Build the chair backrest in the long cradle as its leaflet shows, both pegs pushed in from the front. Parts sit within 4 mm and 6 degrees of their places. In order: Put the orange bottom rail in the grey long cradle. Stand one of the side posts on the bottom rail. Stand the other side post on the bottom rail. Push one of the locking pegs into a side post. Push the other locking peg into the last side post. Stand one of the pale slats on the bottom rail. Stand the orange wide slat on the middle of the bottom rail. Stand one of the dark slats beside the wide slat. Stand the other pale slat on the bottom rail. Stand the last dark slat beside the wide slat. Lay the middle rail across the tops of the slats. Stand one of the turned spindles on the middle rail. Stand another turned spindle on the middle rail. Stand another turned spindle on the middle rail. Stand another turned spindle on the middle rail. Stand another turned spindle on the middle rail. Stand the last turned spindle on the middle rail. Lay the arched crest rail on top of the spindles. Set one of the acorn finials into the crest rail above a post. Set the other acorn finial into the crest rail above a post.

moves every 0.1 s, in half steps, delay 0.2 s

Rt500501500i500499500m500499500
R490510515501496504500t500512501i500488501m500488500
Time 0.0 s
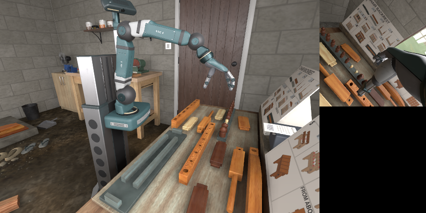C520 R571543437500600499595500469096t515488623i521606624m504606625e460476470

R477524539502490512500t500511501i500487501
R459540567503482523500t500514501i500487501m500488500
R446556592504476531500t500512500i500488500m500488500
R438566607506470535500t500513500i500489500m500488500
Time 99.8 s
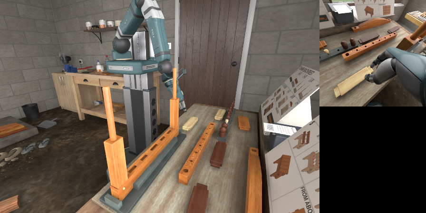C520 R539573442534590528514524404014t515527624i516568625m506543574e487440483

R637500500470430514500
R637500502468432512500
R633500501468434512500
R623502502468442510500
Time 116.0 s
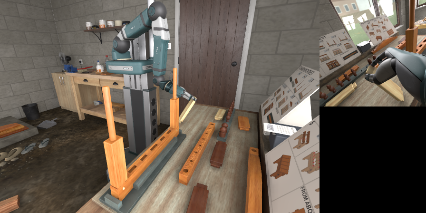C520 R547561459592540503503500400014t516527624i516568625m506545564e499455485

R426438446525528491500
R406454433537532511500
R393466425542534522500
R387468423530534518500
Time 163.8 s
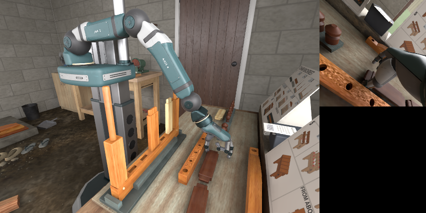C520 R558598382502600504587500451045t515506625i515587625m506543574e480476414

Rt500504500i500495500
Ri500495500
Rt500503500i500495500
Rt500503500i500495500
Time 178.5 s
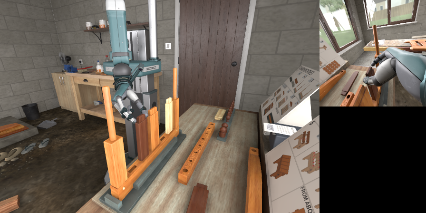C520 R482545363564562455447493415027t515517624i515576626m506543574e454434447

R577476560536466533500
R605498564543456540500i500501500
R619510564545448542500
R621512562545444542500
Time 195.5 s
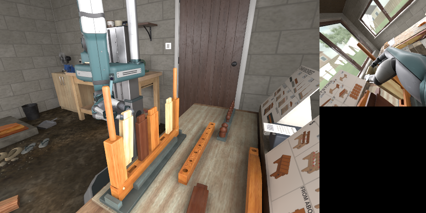C520 R476540349587503450450502413016t515525624i515566626m506545563e446453398

R500510500503500492500
R500508500501500492500
R500506500
hold
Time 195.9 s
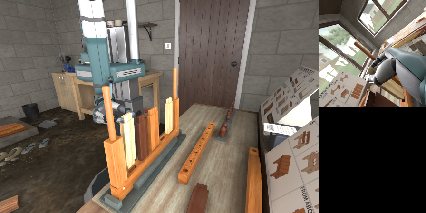C520 R476542348587499450450506413016t515525624i515566626m506545563e446456397

hold
hold
Rt503524493
R500502500500500498500
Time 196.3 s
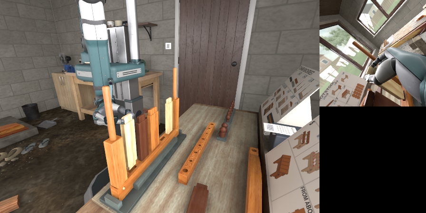C520 R476543348587498450450507413016t515525624i515566626m506545563e446456397

R498502502498500498500
R498504502498500498500
R500510502
R500516500
R500512500
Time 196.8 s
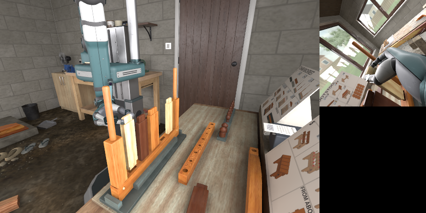C520 R476543348587496450450507413016t515525624i515566626m506545563e447458396

hold
hold
hold
R500514500
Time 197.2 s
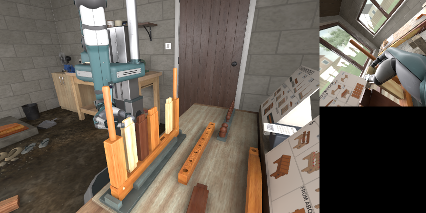C520 R476545349587496450451507413016t515525624i515566626m506545563e447460395

R502526500500500502500t502519495i503482494
R502520500t501506499i501494499
Rt500499500i500501500
Rt500497500i500503500
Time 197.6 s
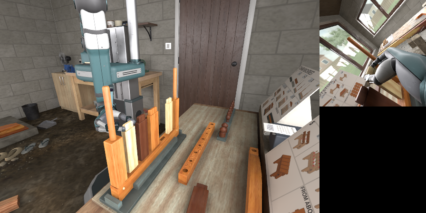C520 R476549348587497450451506413016t515524624i515566626m506545563e448463394

Rt500495500i500505500
Rt499491500i500510499m500498503
Rt499495500i500510499m500500506
Rt500498500i500506499m500500506
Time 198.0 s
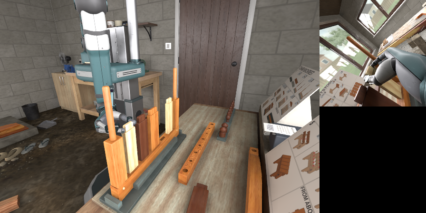C520 R476549348587497450451506413024t515519624i515572626m506545563e448463394

Ri500503500m500500506
Rm500500505
Rm500499505
hold
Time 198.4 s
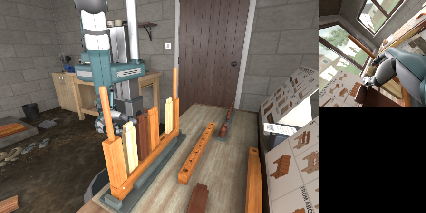C520 R476549349587497450451506413028t515517624i515577625m506544571e448463394

hold
R476488513500504500500i500501500
R456472527501506504500t500504500i500497500
R473440523501504524500t500506500i500495500
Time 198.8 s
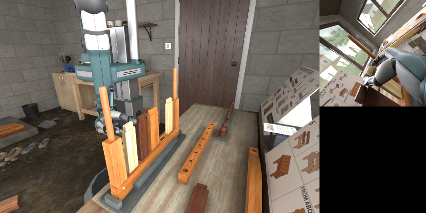C520 R475548349586497450450506414028t515517624i515577625m506543574e447463394

R505410511500496548500t501513498i501487498m500500497
R532400500498490562500t500503500i500497500m500501500
R545408496497484568500t501510498i501490498m500500498
R554434491497478570500t499495501i499504501m500500502
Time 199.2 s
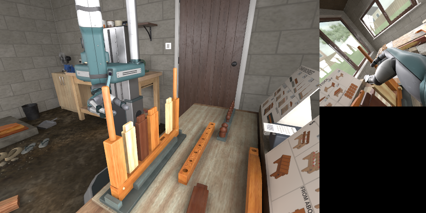C520 R473533352584523451451491413014t516527623i516568624m506544573e441438406

R560462490497474570500
R568498487497470568500t499493501
R575528486495466568500
R579560484493462568500
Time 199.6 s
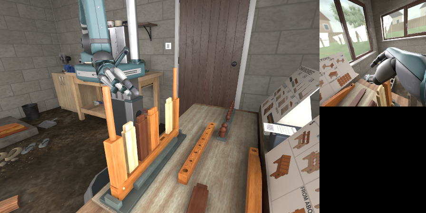C520 R485526350570562464478470407020t515523624i515571625m506543574e439422422

R583582485493458566500
R585594485492456563500
R587598485492454561500
R587600485490450561500
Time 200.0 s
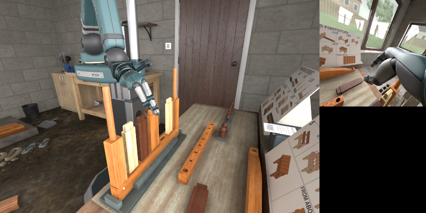C520 R501542347542588476523465409021t515522624i515572625m506544574e448429418

R584600487488448559500
R584602489489446557500
R584602489489446553500
R578600490490448549500
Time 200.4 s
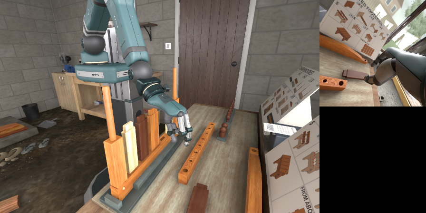C520 R518564344509597479567478429021t515522624i515572625m506544574e461445412

R568594493491452541500
R545578496495468526500
R522560499496484512500
R508532501497494504500
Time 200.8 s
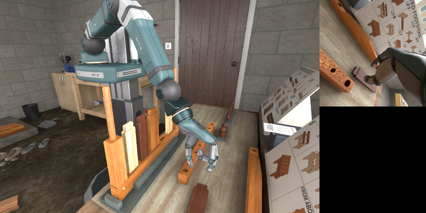C520 R530583342488595472590499456021t515522624i515572625m506544574e470465408

hold
R502502502
hold
R500504500
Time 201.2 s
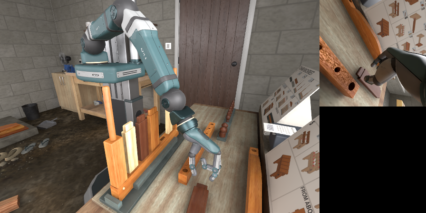C520 R532587342487595471591500459021t515522624i515572625m506544574e472469408

R500522500
R502544500502502500500
R502554500
R502548500
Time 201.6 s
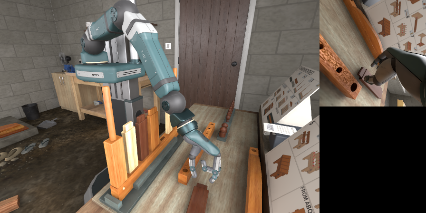C520 R532591342487595472591500458021t515522624i515572625m506544574e472473407

R500528502
hold
hold
R500504500500500500500t500505500i500496500
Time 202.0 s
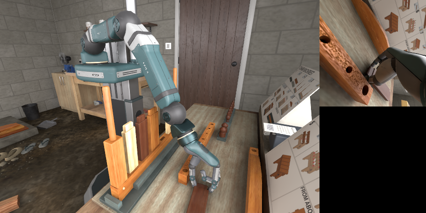C520 R532598342487595472591500458021t515522624i515572625m506544574e473479407

hold
Ri500496500
Rt501505500i500495500
hold
Rt501504499i501496499
Rt502513497i502487497m500500497
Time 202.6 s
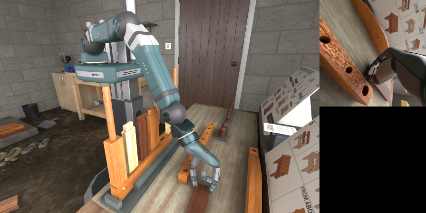C520 R532598342487595472591500458016t514525624i515569625m506543574e473479407

Rt503521493i504479493
Rt503523493i504477493m500500497
Rt503523493i504477493m500500497
Rt502522493m500500497
R498504502m500500497
Rm500500497
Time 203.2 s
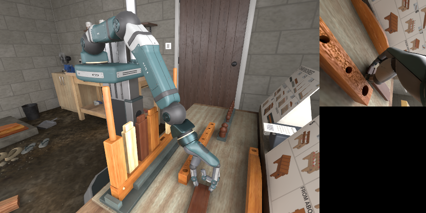C520 R532598342487595472591500458014t515527624i516568625m506544570e473479407

R498502502502502500500
R496490499509512495500m500500497
R496476497517524490500
R497460494524536485500t503519495i501480494m500500497
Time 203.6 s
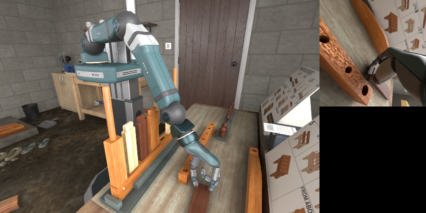C520 R532598342488595473590499457014t515527624i517568625m506544567e473478407

R495452491527542481500t503512497i500487496
R493452489527546479500t503509498i499490497m500501498
R493454489525548475500
R491456489522550473500i501490498m500501499
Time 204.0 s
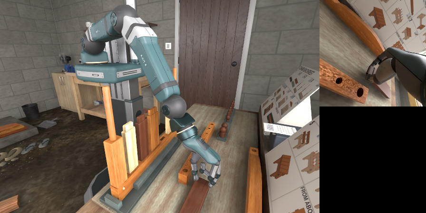C520 R532589341495600492575499434014t514527624i516568625m506544564e470471406

R487458490520550472500
R487458488518548470500
R487458488514546468500
R485460488513546465500
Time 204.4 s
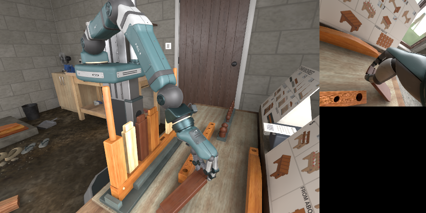C520 R531580340515599507546499411015t515526624i515569625m506545563e467464406

R485462488511546461500
R486464486507542459500
R484464486504540456500
R482466484500536454500
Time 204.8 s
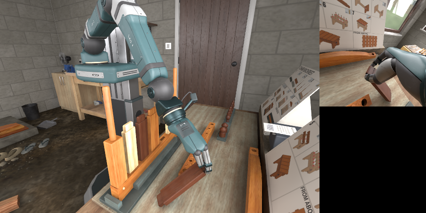C520 R529572337543590506514500401015t515527624i515569625m506545563e464458406

R480464481498534453500
R481450479494530451500
R480432481494526451500
R472412498503524460500t501511497i502488497
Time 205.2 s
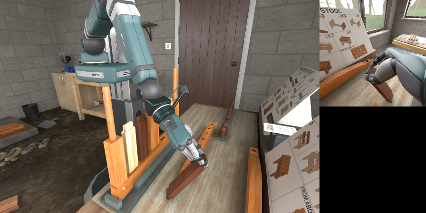C520 R526563333571570491488500401015t515527624i515569625m506545563e461455406

R464398513514520474500t500510498i501489498
R451390520515518478500t501512497i502487497
R441388519511518477500t501515496i502484496
R440394510505518476500t502517495i503482495
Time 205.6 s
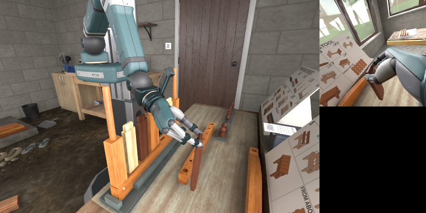C520 R520543332584550480472509404015t515526624i515568625m506545563e454440411

R447406503499516476500t502520494i503480494
R462428499499512480500t502522493i503478493
R474452499498508486500t503523493i503477492
R486474498
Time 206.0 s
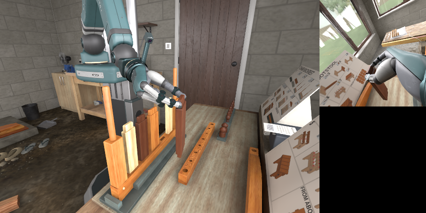C520 R508521334589535470463517409015t515527624i516568625m506545563e446427419

hold
R500500500500500500500
hold
R498498500
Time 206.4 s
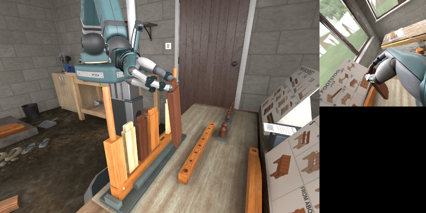C520 R506516333589531468461518410015t514527624i516568625m506545563e444425420

R484490500497500508500
R472484500492498513500
R469482502492498515500
R473484505492498513500
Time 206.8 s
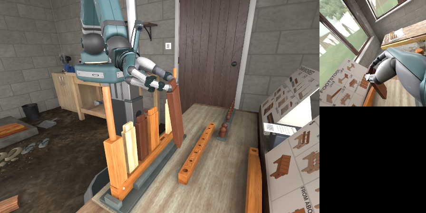C520 R504515333588534467460515409015t514527624i516568625m506545563e442423422

R485490504
R496496501498500502500
hold
hold
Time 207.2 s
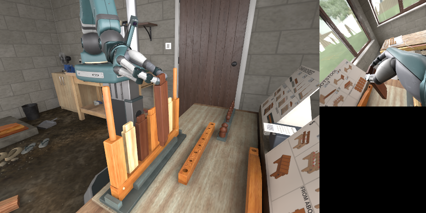C520 R499513334586539466461508408015t514527624i516568625m506545563e440421424

B499500500
B493500500
B481500501
B467500502
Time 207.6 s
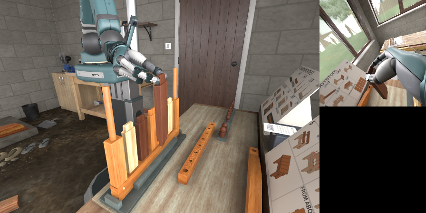C520 R500513334586539466461508408015t514527624i516568625m506545563e441421424

B455500503
B446500504
B440500504
B437500504
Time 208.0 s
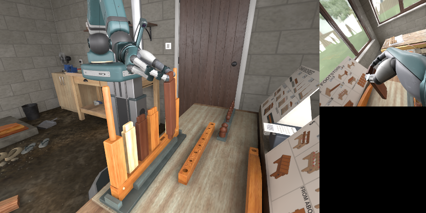C520 R508513347586539467461508408015t514527624i516568625m506545563e450421439

B437500504
B441499504
B448499504
Rt505523493 B458500501
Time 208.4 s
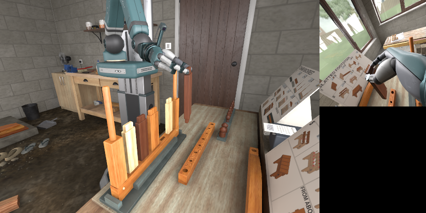C520 R524513371586539468462508408015t514527624i516568625m506545563e465421462

B471500499
B484500500
hold
hold
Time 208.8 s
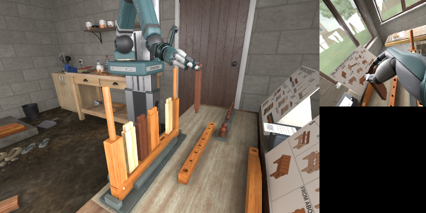C520 R533512385587539468462508408015t516527624i516568625m506545563e472421474

R498500500
hold
hold
hold
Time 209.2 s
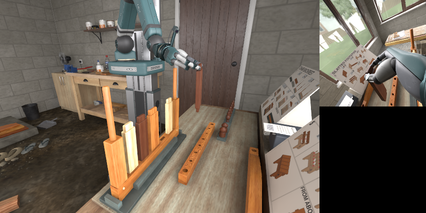C520 R533513385587539468462508408015t516527624i516568625m506545563e472421474

Rt502523493
hold
hold
R471518506491506491500
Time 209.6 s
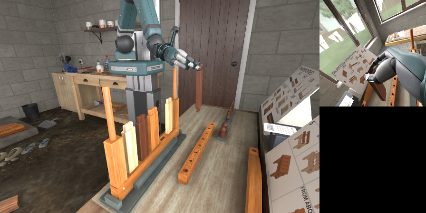C520 R533513385587539468462508408015t516527624i516568625m506545563e472421474

R438538512482510484500
R407558520478516483500
R390572524483518492500
R390576526495516505500
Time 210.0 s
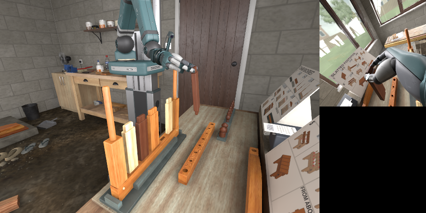C520 R524518387587529461458503409015t516527624i516568625m506545563e472426467

R406574522510512517500
R437566516512508518500
R469552508507504509500
R488532502t501520494i502481494
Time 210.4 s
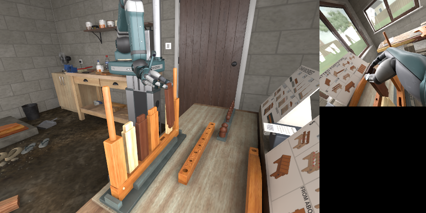C520 R503533392581534452449500414015t516527624i516568625m506545563e468433458

R496512499502500502500t501513497i501488497
Rt501515496i501486496
R500498500500500500500t501517495i502483495
Rt502521494i503480494
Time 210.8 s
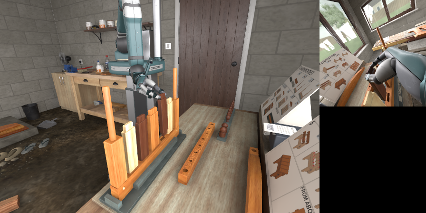C520 R501539392579537452448500415015t515526624i515568625m506545563e468436456

R500502500500500502500t502523493i504478493
R500504500
R500506500497498504500
R502508498497498504500
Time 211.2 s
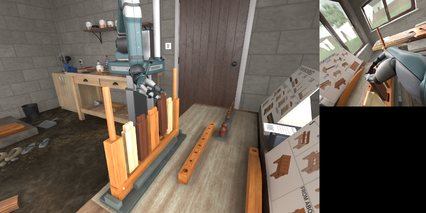C520 R501540392579538452448500414015t515527624i516568625m506545563e468436456

R502508498497498504500
R500506500
R500502500500500502500
R500500500
